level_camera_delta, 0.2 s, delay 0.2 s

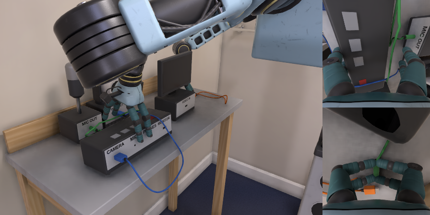R 79 425 1047, -1 100 -3, -98 -1 19, 0, tips 19 -7 107, 19 7 107, -19 4 104, -19 -7 107. L -103 340 662, -16 98 13, -76 -20 61, 112, tips 18 65 131, 19 -77 126, -19 -77 126, -19 65 131. Base. Camera 417, 0 40 92, 100 0 0

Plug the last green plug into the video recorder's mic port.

R498502501500500500500t500511490i500482483m500488490r500515485 L496484502501499502487i500528510m500527510r500499500 B500500500
